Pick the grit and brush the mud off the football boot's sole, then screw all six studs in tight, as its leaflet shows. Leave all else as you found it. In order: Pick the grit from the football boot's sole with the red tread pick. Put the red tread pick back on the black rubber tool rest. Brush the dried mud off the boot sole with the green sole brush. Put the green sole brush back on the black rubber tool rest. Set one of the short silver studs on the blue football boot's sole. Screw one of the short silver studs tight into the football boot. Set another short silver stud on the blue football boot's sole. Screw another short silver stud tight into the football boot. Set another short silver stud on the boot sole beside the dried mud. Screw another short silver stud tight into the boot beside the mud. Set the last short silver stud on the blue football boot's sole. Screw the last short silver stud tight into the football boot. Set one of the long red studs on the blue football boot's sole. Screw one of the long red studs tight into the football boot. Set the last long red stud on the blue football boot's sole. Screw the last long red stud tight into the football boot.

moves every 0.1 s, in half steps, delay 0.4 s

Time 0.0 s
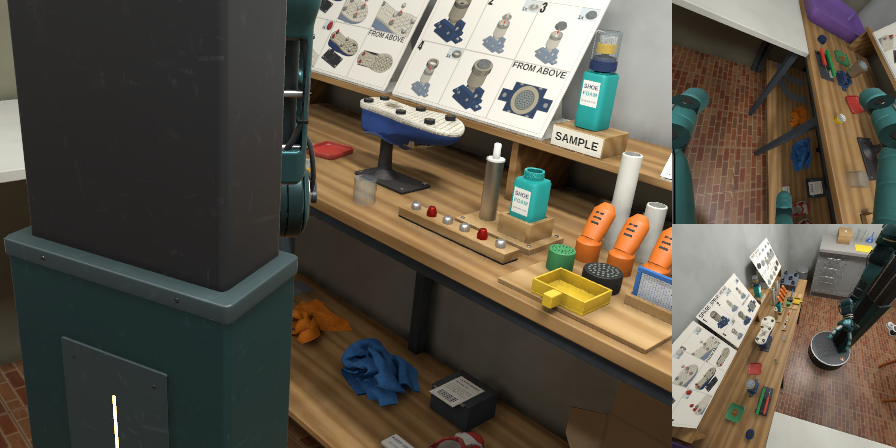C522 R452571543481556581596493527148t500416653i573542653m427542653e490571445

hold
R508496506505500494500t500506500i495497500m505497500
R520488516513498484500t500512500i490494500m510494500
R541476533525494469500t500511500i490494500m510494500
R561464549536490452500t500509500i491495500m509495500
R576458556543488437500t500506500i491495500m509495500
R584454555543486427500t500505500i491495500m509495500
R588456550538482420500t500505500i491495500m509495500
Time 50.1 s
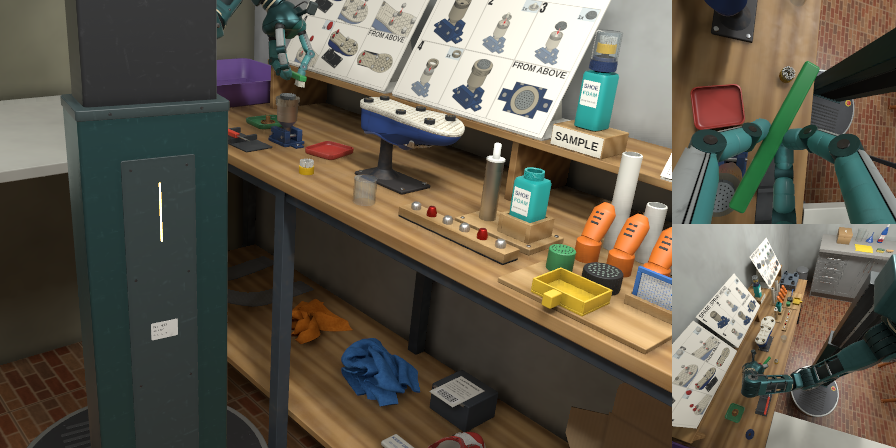C522 R482579659516588455405500467008t500477655i506504648m495503649e432553624

R437570552504476511500
R454582538502478510500
R476588524502480510500
R488578511501484508500
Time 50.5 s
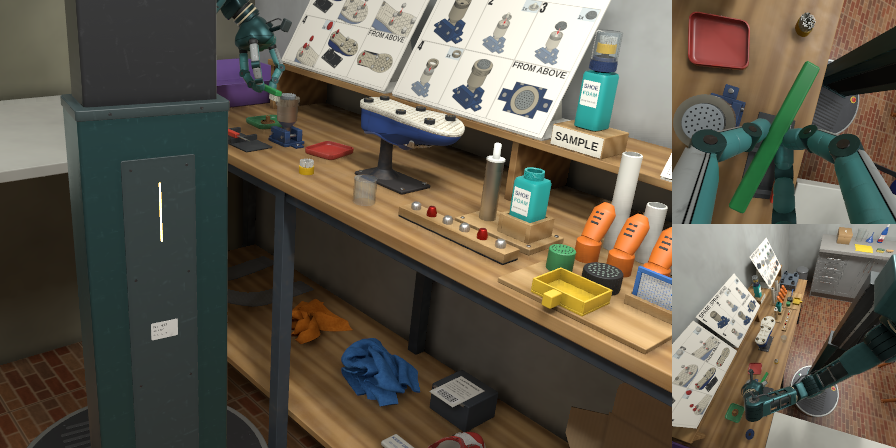C522 R466590673518590460412497453008t500477655i506504648m495503649e424554625

R496558505501490506500
R502538501500494503500
R503526500502498501500
R500514500
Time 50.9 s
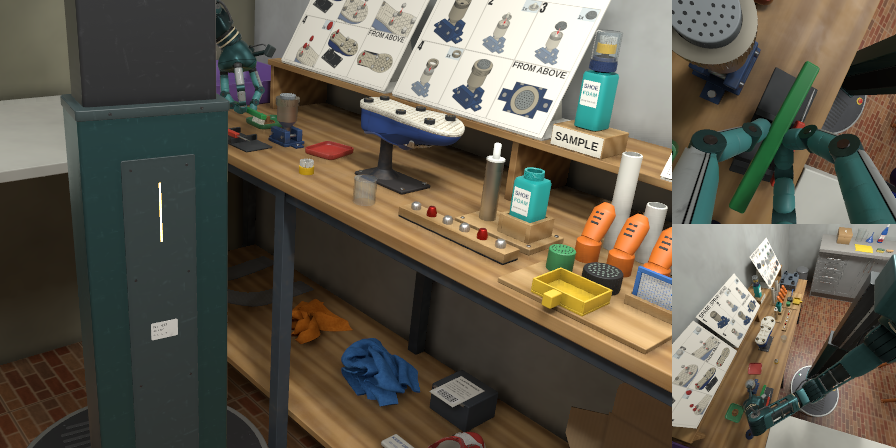C522 R456607681518592464421491439008t500477655i506504648m495503649e420554626

R500508500
R500504500
hold
hold
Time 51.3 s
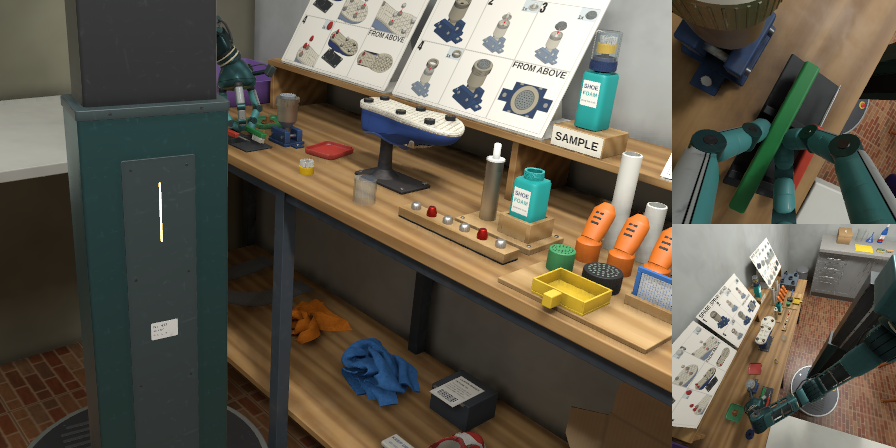C522 R456616682517592465425489435008t500477655i506504648m495503649e420554626

Rt500490498i505503502m495503502
Rt500487497i508505503m492505503
Rt500489496i506504503
Rt500487499i501501501m498501501
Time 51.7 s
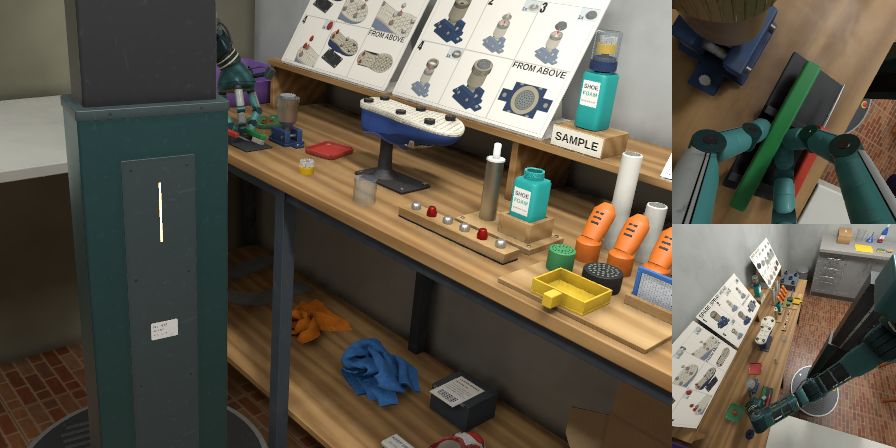C522 R456617682517592465425490435008t500477655i506504648m495503649e420554626

Rt500497501i498499501m502499501
Rt500502502i497498501m503498501
Rt500506501
Ri498499501
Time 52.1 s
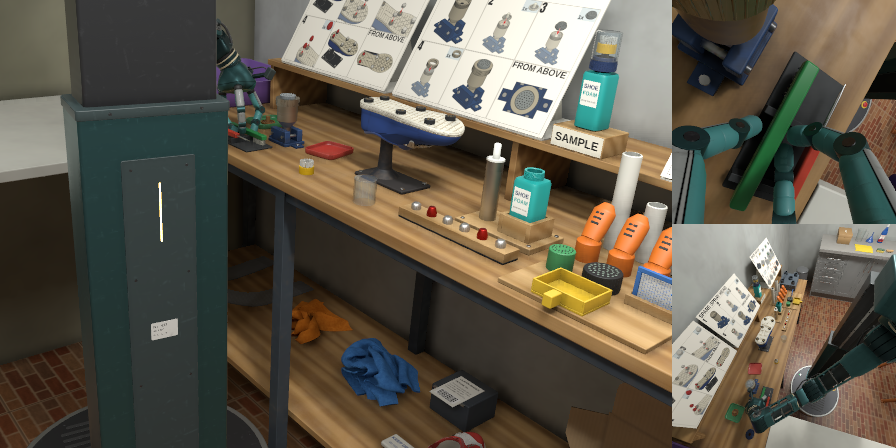C522 R456617682517592465425489435024t500466651i512507650m489507651e420554626

Rt500502500
Rt500501500
hold
hold
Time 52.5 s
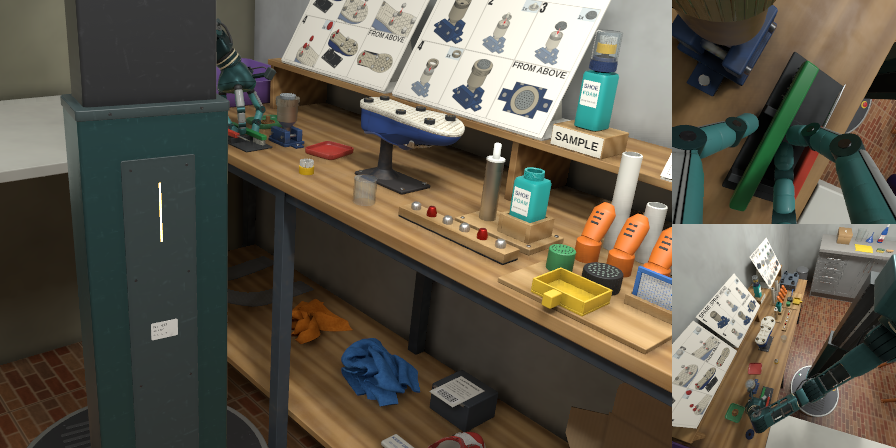C522 R456617682517592465425489435022t500465653i510506652m490506652e420554626

R500496500
R500484500e500484500
R500468500e500466500
R500452500e500456500
R500444500e500458497
R500450500e500460497
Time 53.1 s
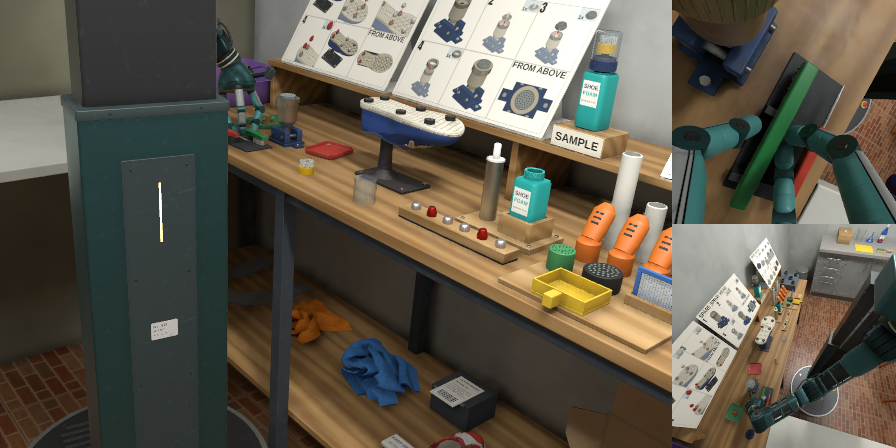C522 R456616682517592465425489435019t500467653i509505652m491505652e420554626

R500460500e500460500
R498464499e500460500
R500460500e500460500
R500460500e500460500
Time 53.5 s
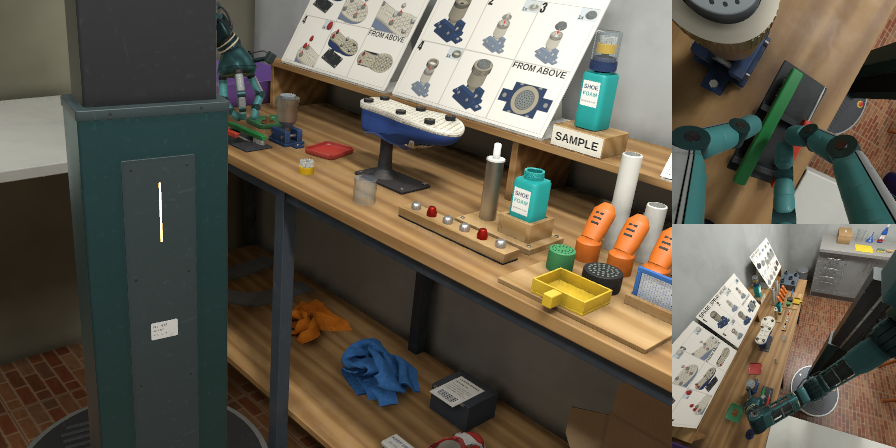C522 R456606682517592466425490435019t500467653i509505652m491505652e420547626

R501468498e500460500
R500482500e500466500
R500494500
hold
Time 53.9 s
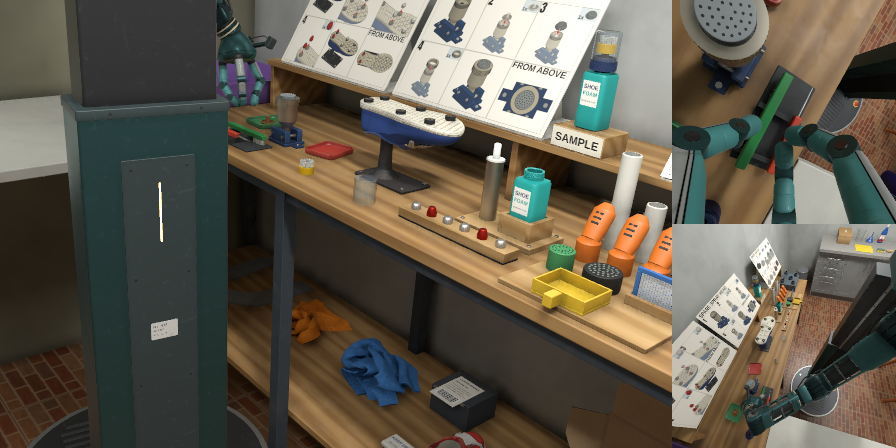C522 R456598682517592465425490435019t500467653i509505652m491505652e420538626

hold
hold
R497496497508500499500t500502500i505503500m495503500
R493490492518500499500t500507500i508505500m492504500
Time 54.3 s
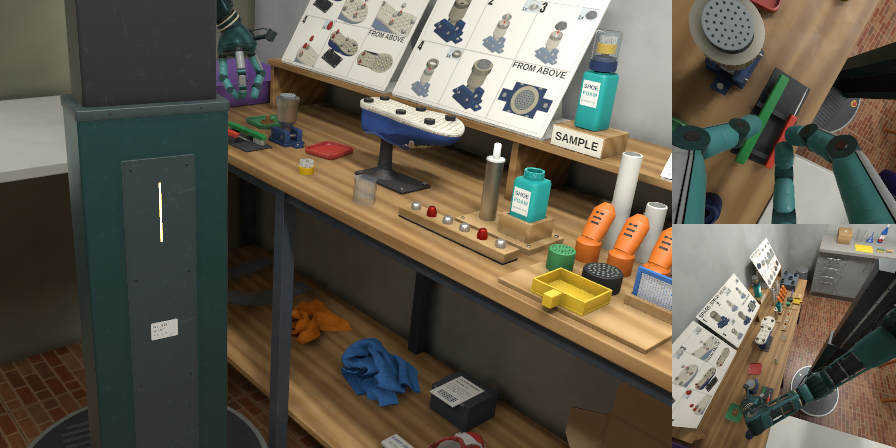C522 R456595682517592465425489435019t500467653i509505652m491505652e420532626

R488480486531500499500t500512500
R485472480541498500500t500504500i503502500m497502500
R483470476548498500500t500504498i492496496m508496496
R483470476551500500500t500503500i501501500m499500500
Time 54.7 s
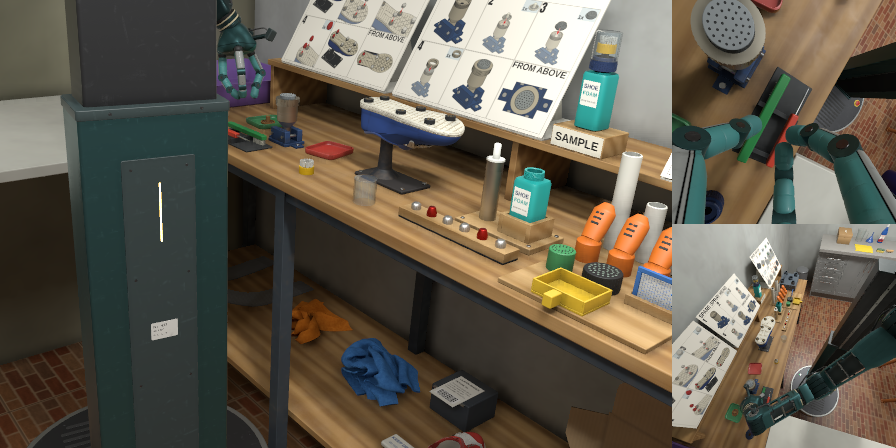C522 R456595682517593469425492435022t500468653i511506652m489506652e420533625

R485470477552500498500t500505499i497498499m503498499
R483470479552500498500t500511496i490494494m510494494
R483472479551500500500t500517491i480489487m520489487
R484474482548500500500t500499502i507504503m493504503
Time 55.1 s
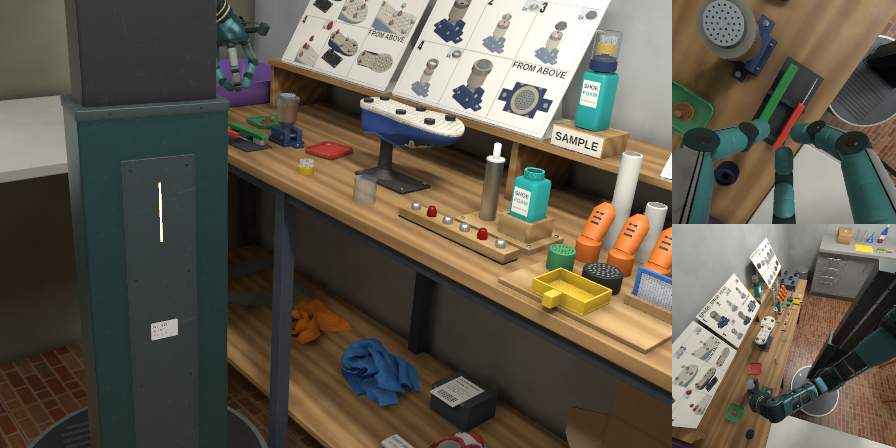C522 R452589679517598499425512435018t500476652i512507651m488507651e417543607

R487480484537498499500
R492486491524498499500
R495494496513500500500
hold
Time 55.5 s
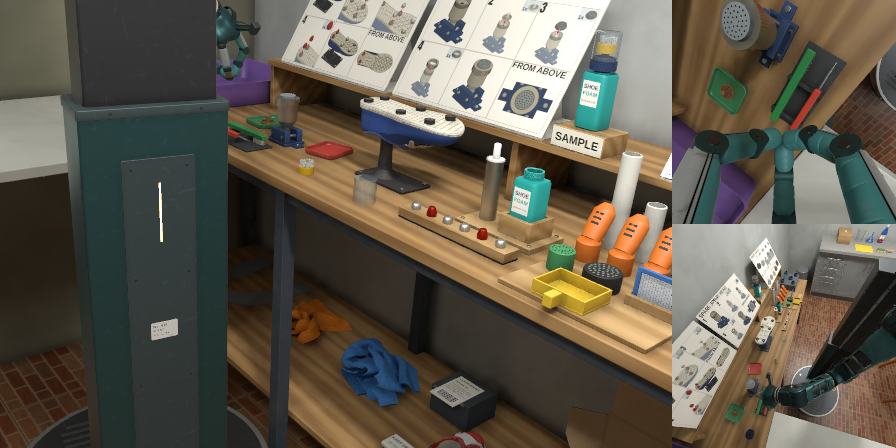C522 R449583675518592535425536444000t500490647i506503647m494503647e413548585

hold
hold
hold
R500500500 B494500500
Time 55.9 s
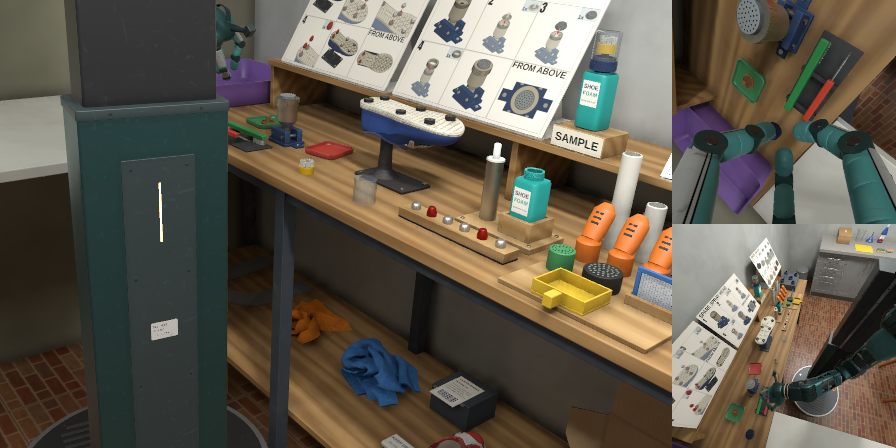C522 R447580674518585549426545450021t500481653i516510652m483510652e410549573

B484500499
B472500499
B461500500
B451500500
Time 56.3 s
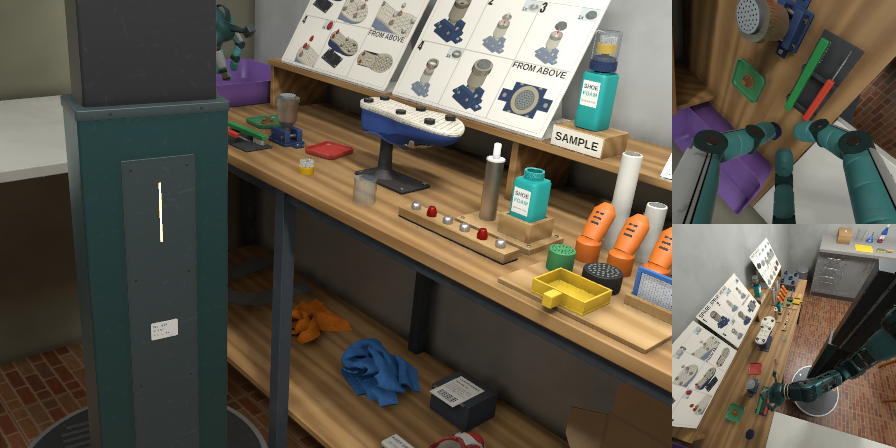C522 R447580674518585549426544450022t500481653i517510653m483510652e410549573

B443500500
B437500499
B433500499
B431500499
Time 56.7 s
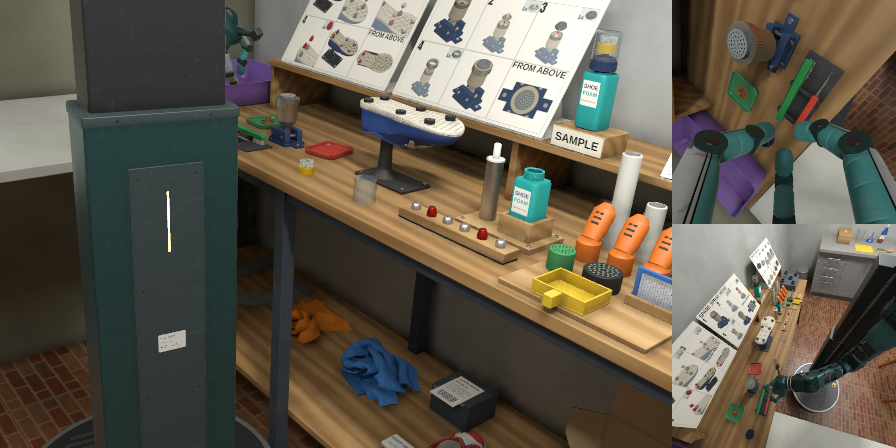C522 R454580664519586548426544450022t500481653i517510653m483510652e415549565

B431500499
B434500499
B439500499
B445500499
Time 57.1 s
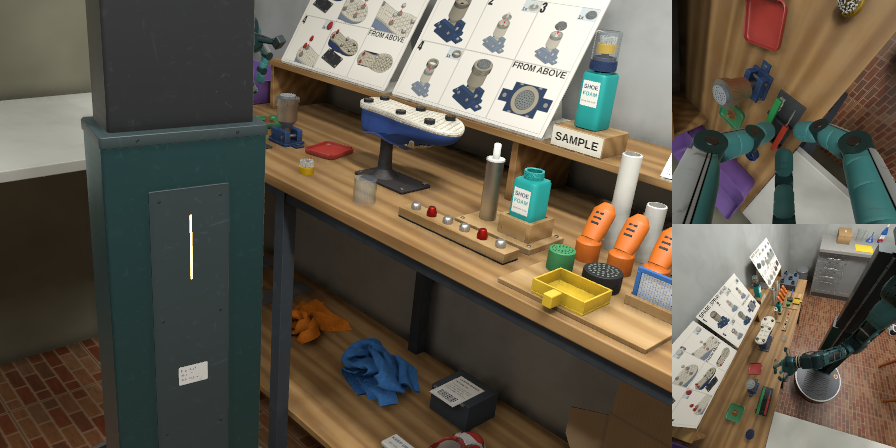C522 R469580637519585548426544450022t500481653i517510653m483510652e432549536

B453500499
B463500500
B474500500
B486500500
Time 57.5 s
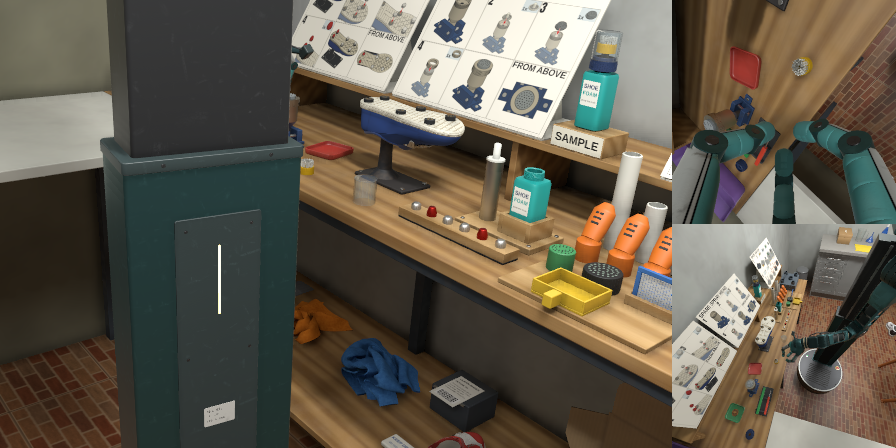C522 R481580616518585549425544450022t500481653i517510653m483510652e442549518

B496500498
B500500492
B501500482
B501500471
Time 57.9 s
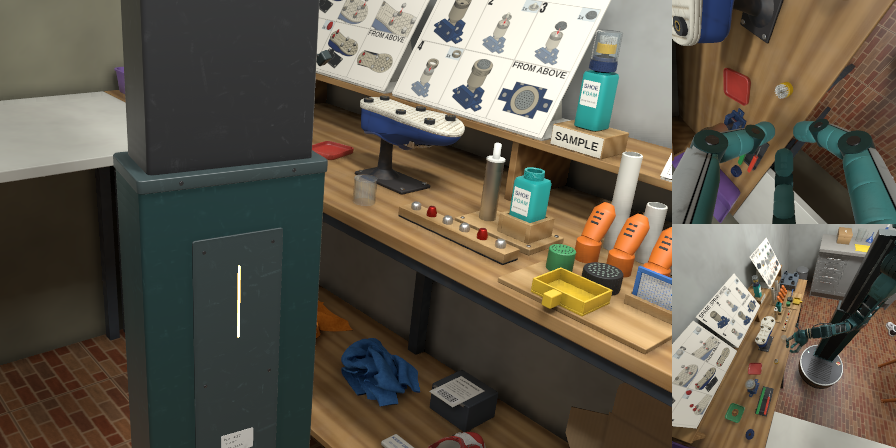C522 R488580603518585549425544451022t500481653i517510653m483510652e450549504

R504498495 B501500461
B501500453
R503500500 B501500445
B502500438
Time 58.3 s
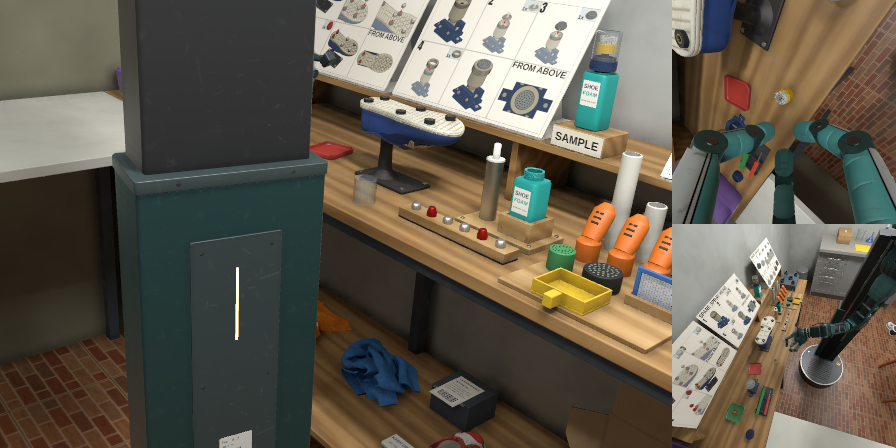C522 R492580603520585548424544453022t500481653i517510653m483510652e451549503

B502500431
R500500500 B502500426
B502500422
B502500419
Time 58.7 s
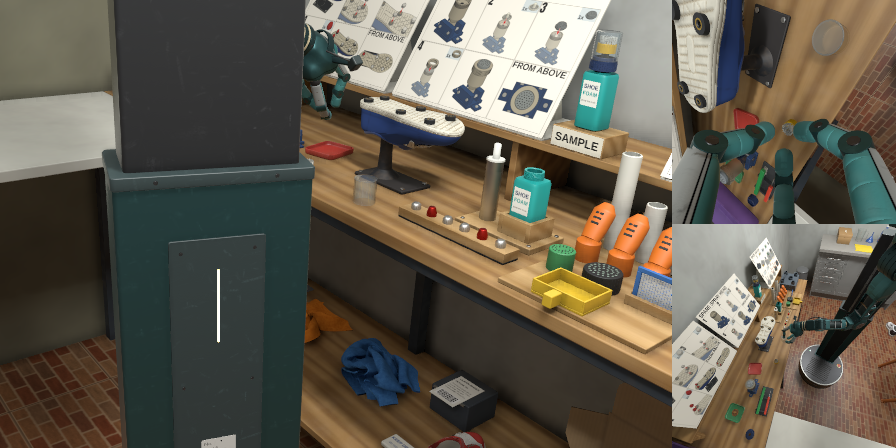C522 R511580596528585544417544466022t500481653i517510653m483510652e453549506

R501500498 B502500416
B502500415
R500500500 B502500415
B502500416
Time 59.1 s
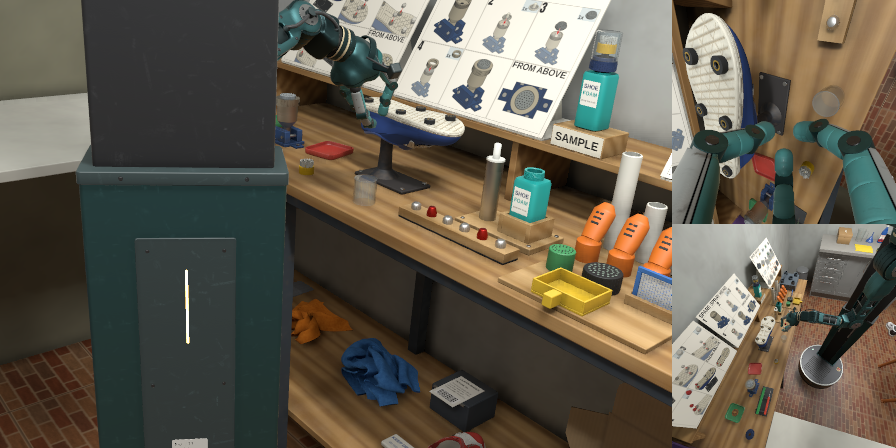C522 R530580585536585538412544483022t500481653i517510653m483510652e456549507

B502500419
B502500423
B502500428
B502500434
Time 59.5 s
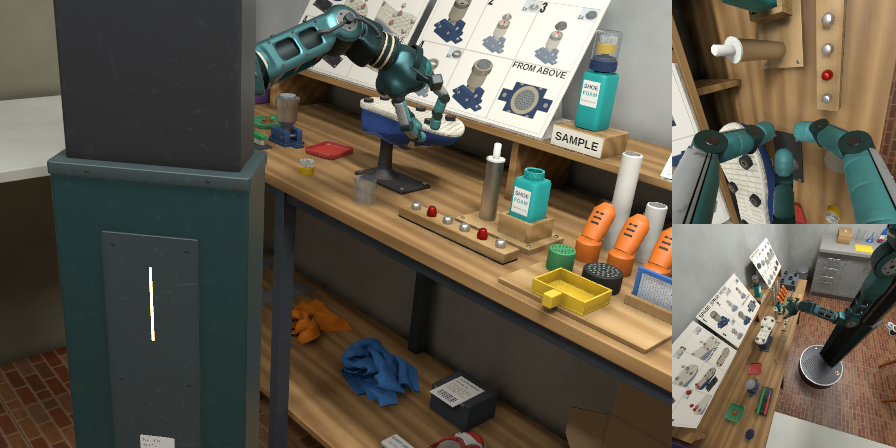C522 R552580566544585528411544505022t500481653i517510653m483510652e460549508

B502500442
R499500502 B501500449
B501500457
B501500466
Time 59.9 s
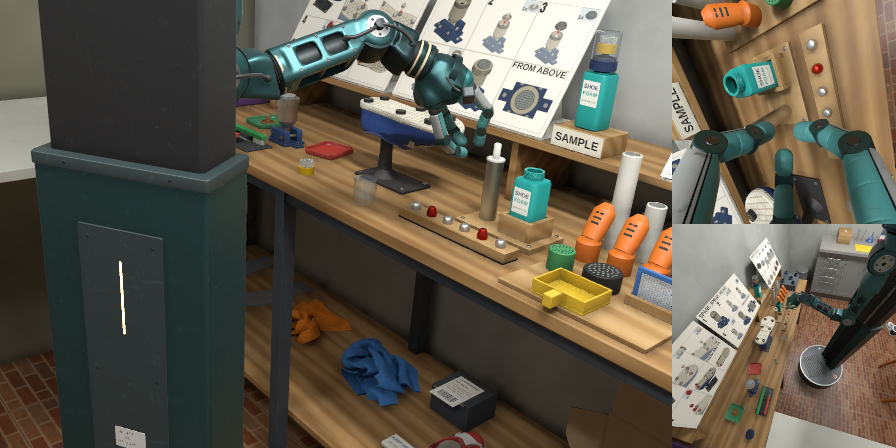C522 R566580545549585517414544524022t500481653i517510653m483510652e465549509

B501500475
R499500502 B500500485
R497500503
hold
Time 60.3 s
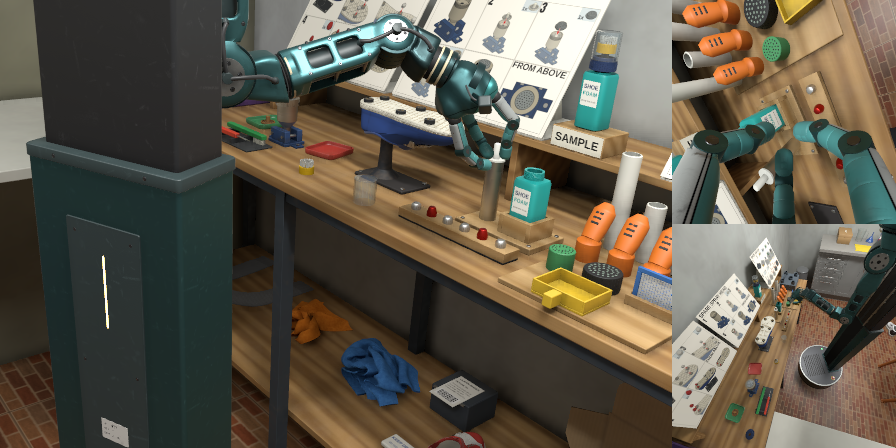C522 R573580530551585510418544536022t500481653i517510653m483510652e467549508

hold
hold
hold
R504508501499500507500
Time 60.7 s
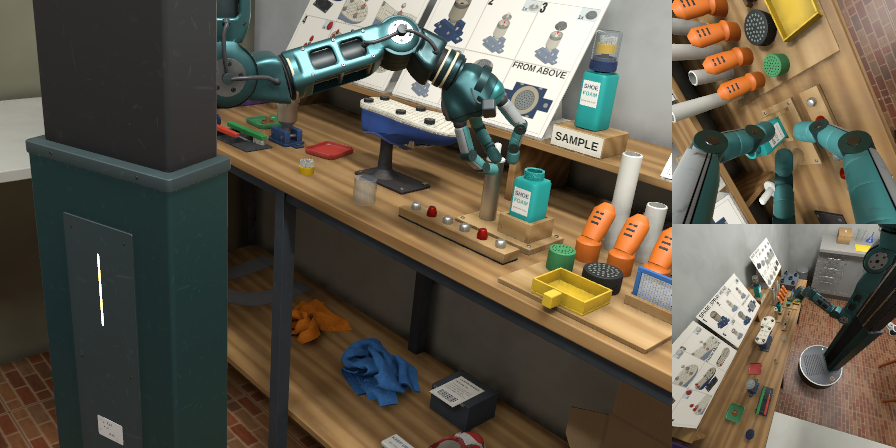C522 R574580526551585508420544540022t500481653i517510653m483510652e468549508

R509518505497500516500
R518534507494500526500
R525550510493498538500
R528562513492498545500
R527568514491498547500
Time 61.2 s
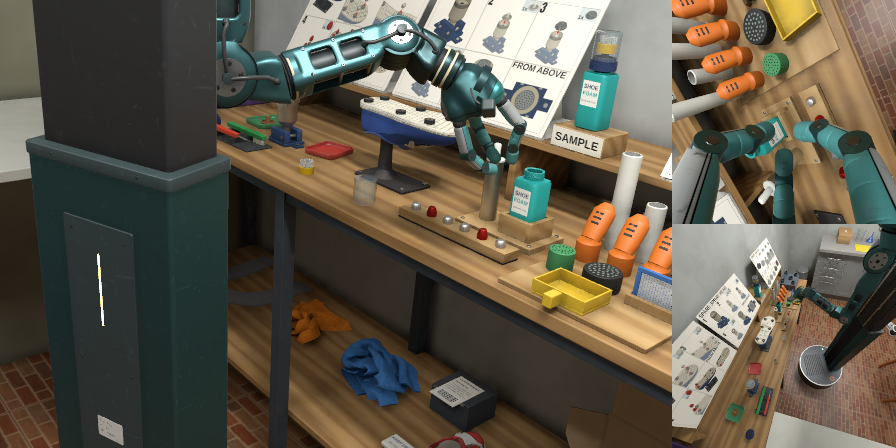C522 R574581526550586508419543539022t500481653i517510653m483510652e469549508

R521570512492500542500
R517568508494500533500
R509554505496500525500
R505534504497500513500
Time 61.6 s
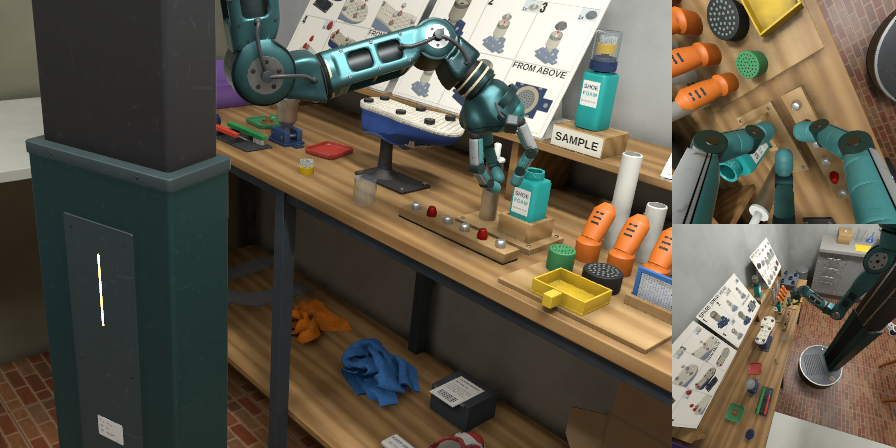C522 R578593528523597504409520537022t500481653i517510653m483510652e489547515

R502516501498500506500
hold
hold
R500506500
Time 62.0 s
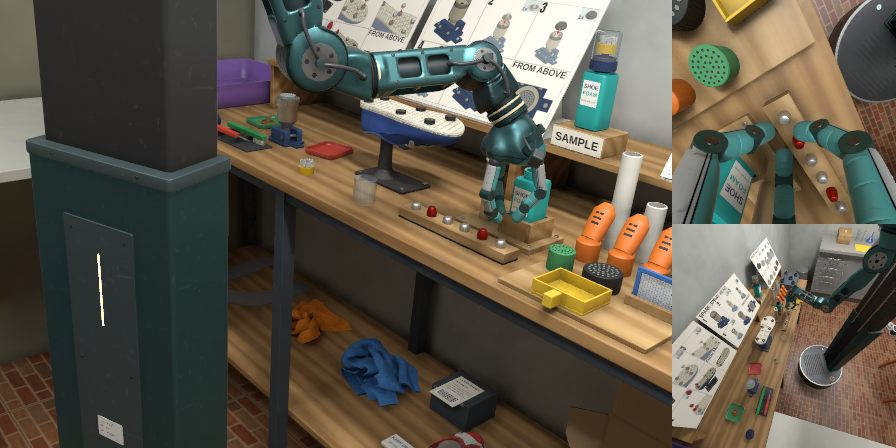C522 R581605530501600500407501536022t500481653i517510653m483510652e500543518

R500516500
R500528500
R500532500
R501530498
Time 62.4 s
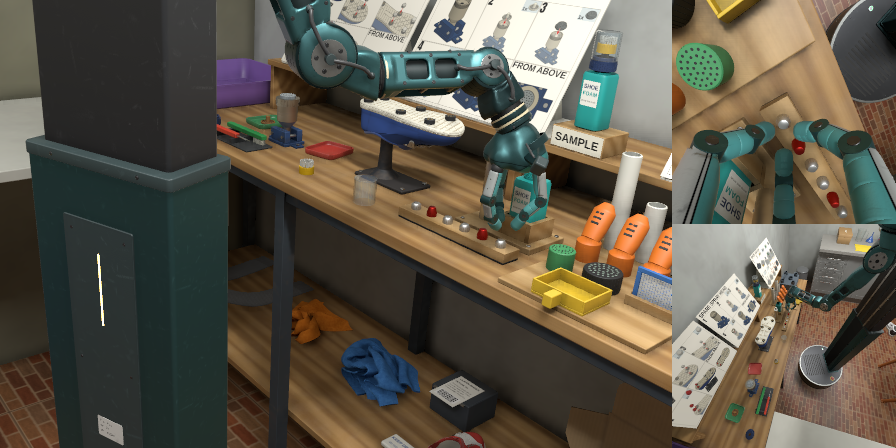C522 R581607530499600499407499536022t500481653i517510653m483510652e503542518

R500522500
R500514500
R500508500
R500504500
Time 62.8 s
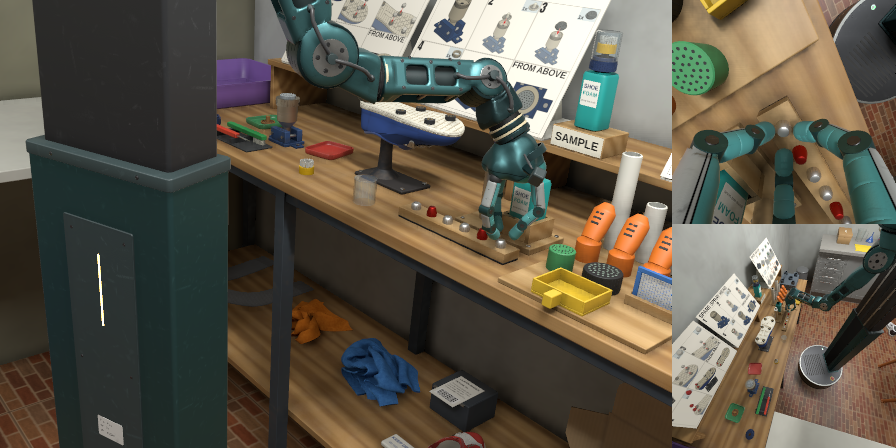C522 R581612530498600499407499536022t500481653i517510653m483510652e503542519

hold
hold
Rt500505500i496497500m504498500
hold
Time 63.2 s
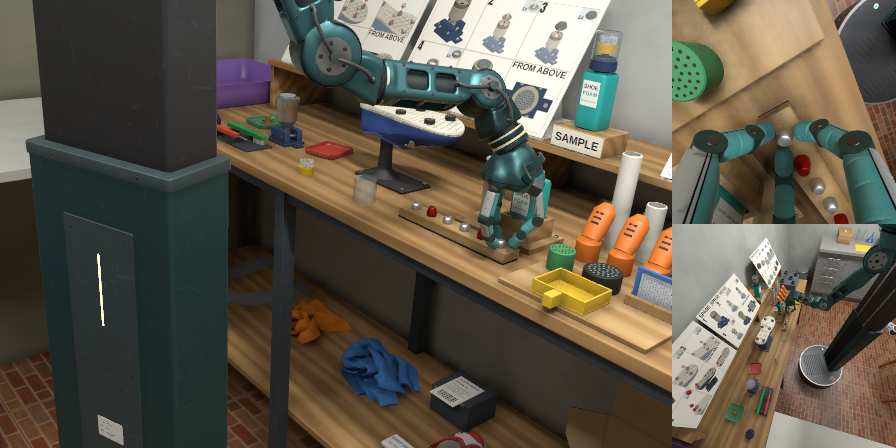C522 R581615530499600499407499536022t500481653i517510653m483510652e504541519

Rt500506500i495497500m505497500
Rt500502499i498499499m502499499
Rt500506497i493496496m507496496
Rt500509495i488493493m512493493
Rt500511494i487492492m513492492
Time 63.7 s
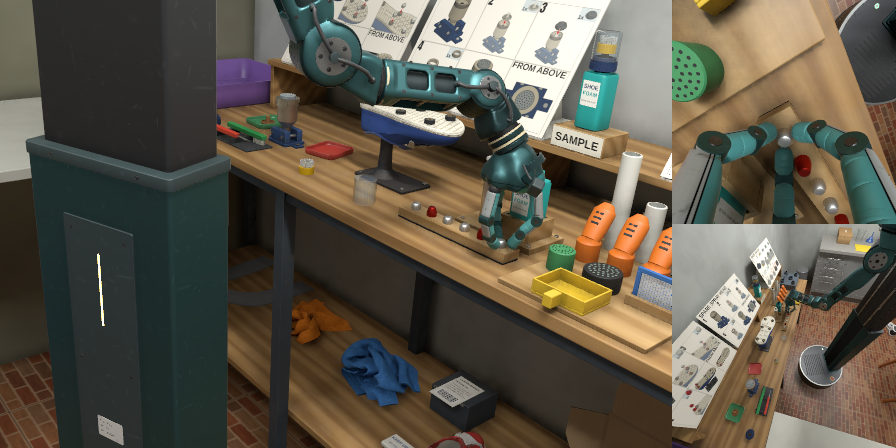C522 R581615530499600499407500536016t500484653i514508653m485509653e504541519

Rt500510495
hold
hold
R500496500t500508496i490494494m510494494
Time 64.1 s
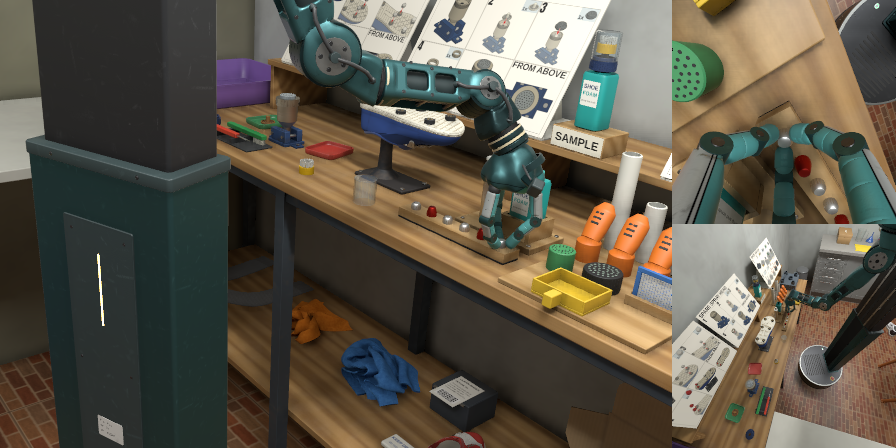C522 R581615530499600499407499536013t500486652i513507652m487508652e504542519

R500490500t500507497i491495495m509495495
R500476500t500506497i492495496m508495496
R499462502501498498500i492496496m508496496
R495436506501492498500t500505497i493496496
R490416512500486497500t500505498m507496497
R482412522501476496500i494496497m506496497
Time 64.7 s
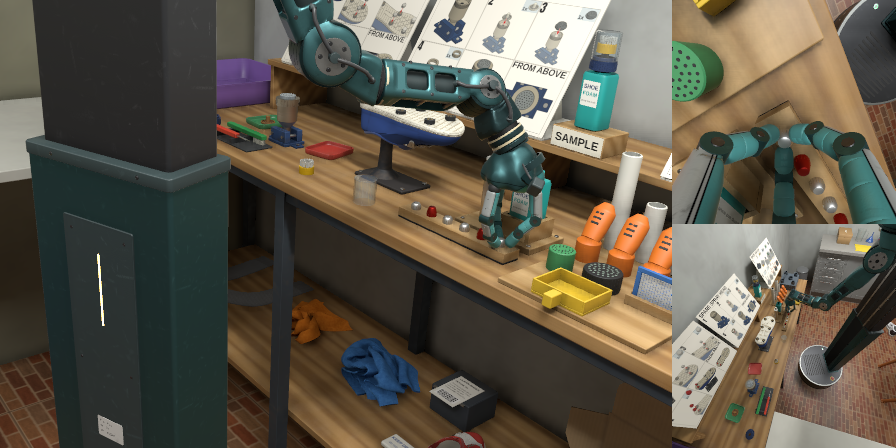C522 R581615530499600499407499536013t500486652i513507652m487508652e504542519

R476418530501468493500
R471422533502462491500t500505498
R470424535502462491500
R471424536502462491500
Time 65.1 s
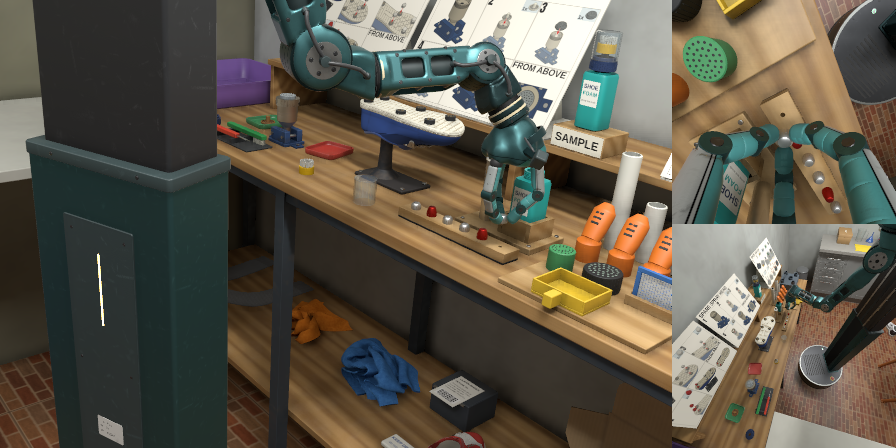C522 R580600532501600499404501529013t500485652i513507652m487508652e498544518

R472426542501462493500
R475434554501462496500
R477446571500462497500
R485468593499468502500
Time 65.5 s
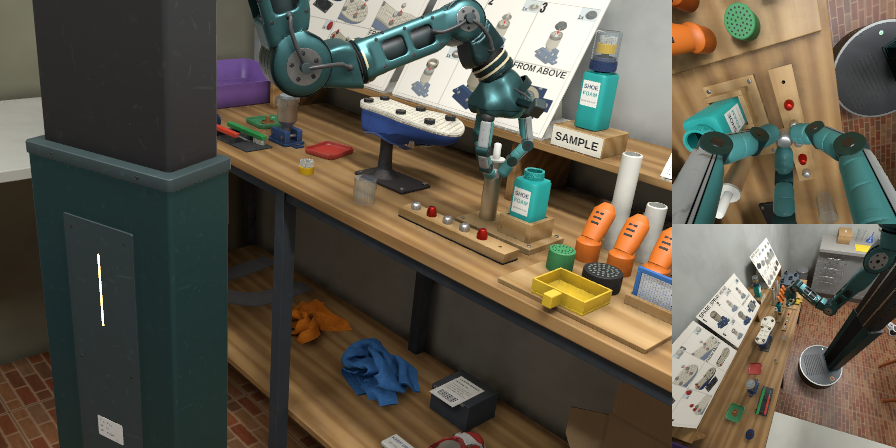C522 R575585538507600501400507507013t500485652i513508652m486508652e493546517

R491486608499472504500
R496498614497476507500
R497502613497478507500
R496502614498478506500
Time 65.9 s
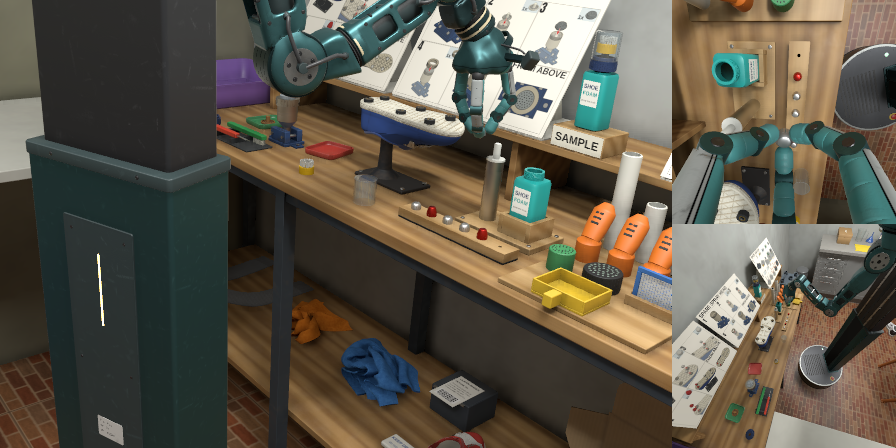C522 R569572549511599503403512480013t500485652i513508652m486508652e492546519

R496502614498478506500
R495502612498478506500
R496502607498480506500
R496502584499484504500
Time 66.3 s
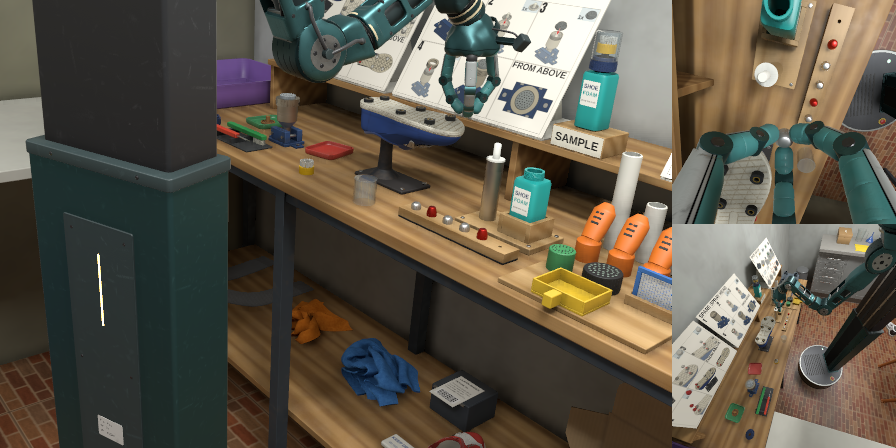C522 R568570572506600502408507462013t500485652i513508652m486508652e499541529

R499500556500490503500
R500500526
R499498507502498501500
hold
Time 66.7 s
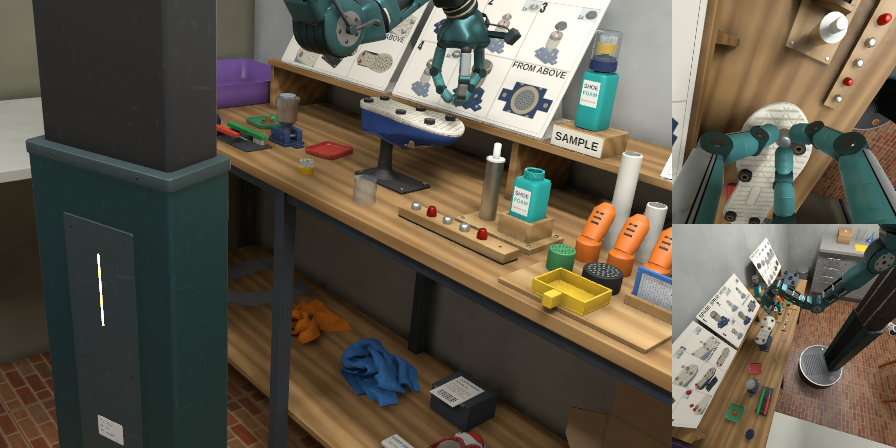C522 R567571595501600500415501448013t500485652i513508652m486508652e506534543

hold
hold
hold
R502502501
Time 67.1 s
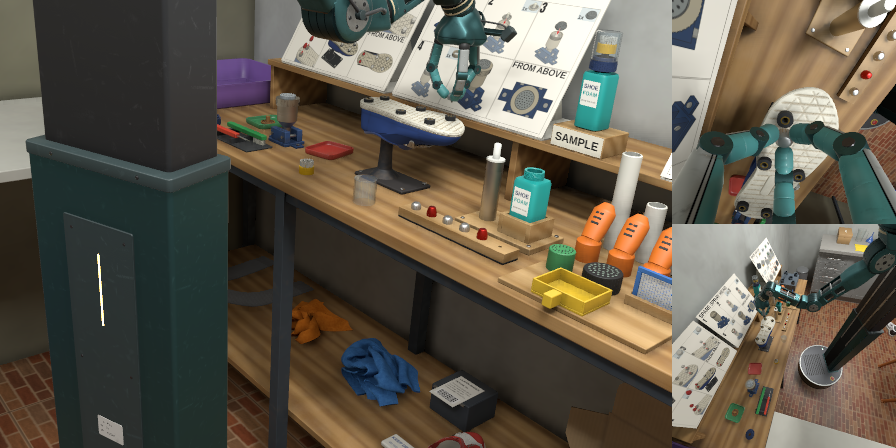C522 R567571603500600500418500443013t500485652i513508652m486508652e508530547

hold
R501500498
hold
hold
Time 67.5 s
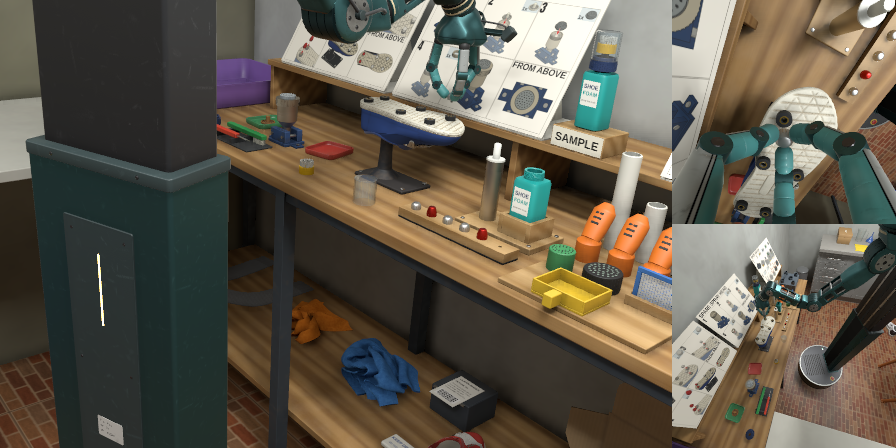C522 R567571603500600500418500443013t500485652i513508652m486508652e508530547

hold
R499510502
R499520502
R498526499
